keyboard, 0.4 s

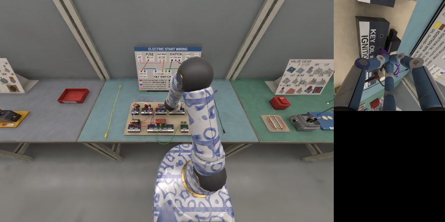R 75 685 527, 21 80 57, 27 -60 75, 0, tips 0 -8 147, 6 4 144, -8 4 145. Base. Head 0 55. Camera 770, 0 82 57, 100 0 0

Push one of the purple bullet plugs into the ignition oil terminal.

> d6 f7 w3 k1 x1
